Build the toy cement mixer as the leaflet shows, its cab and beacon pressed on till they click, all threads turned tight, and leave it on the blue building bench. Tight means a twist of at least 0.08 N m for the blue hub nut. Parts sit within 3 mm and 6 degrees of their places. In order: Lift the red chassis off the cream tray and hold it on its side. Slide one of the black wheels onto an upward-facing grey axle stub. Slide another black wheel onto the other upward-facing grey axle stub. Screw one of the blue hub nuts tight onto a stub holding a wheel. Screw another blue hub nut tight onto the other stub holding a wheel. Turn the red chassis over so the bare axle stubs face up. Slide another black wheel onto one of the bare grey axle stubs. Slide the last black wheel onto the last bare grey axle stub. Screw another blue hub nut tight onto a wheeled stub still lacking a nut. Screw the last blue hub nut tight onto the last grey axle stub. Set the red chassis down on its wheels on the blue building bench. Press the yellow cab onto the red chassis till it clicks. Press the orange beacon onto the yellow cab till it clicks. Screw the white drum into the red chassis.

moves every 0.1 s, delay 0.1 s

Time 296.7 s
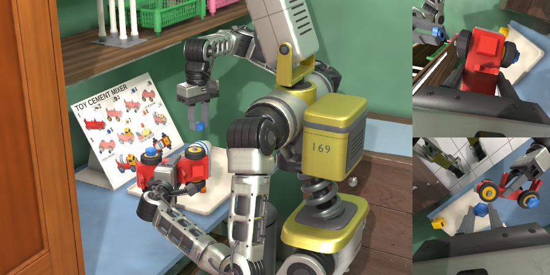C523 R491657642500600500423500437029e522612707 L477683635527500596500600500070e516700538

R497516492500496501500
R499509498
hold
hold
hold
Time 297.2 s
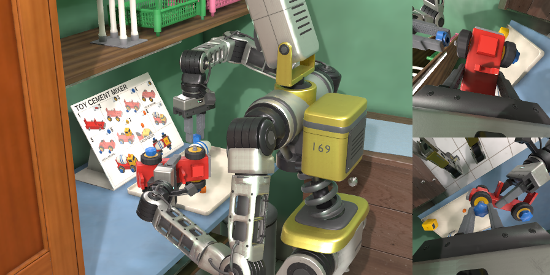C523 R489663637499600500427500432029e518615703 L477683636527500596500600500070e516700538

R500503501
R500506501500500499500
R500507500
R499505500
R500504500
R500503500
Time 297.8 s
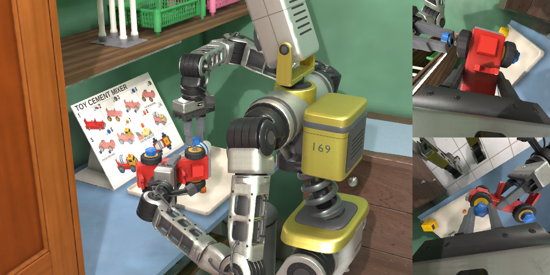C523 R489665638500600500427500432029e518616703 L477683636527500596500600500070e516700538

R500503500
R500504500
hold
R500502500
R501502500
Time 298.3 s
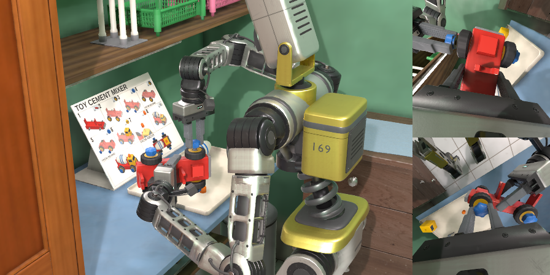C523 R489667638500600500427500432029e518617703 L477683636527500596500600500070e516700538

R501502500500502500500
R501501500500513499500
R500501501501526499500
R500501500501538499500
R501501500501547500500
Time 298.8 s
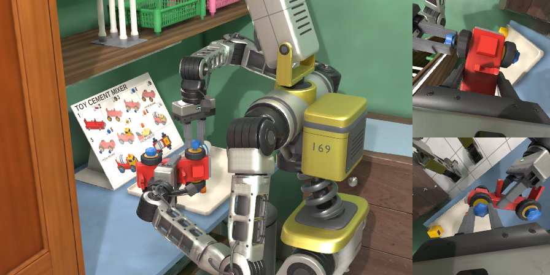C523 R489667638500600500415500447029e518617703 L477684636527500596500600500070e516700538

R501501500500552500500e503487499
R501501500500552500500
R501501500500552499500
R501501500500552499500
R500501500500552500500
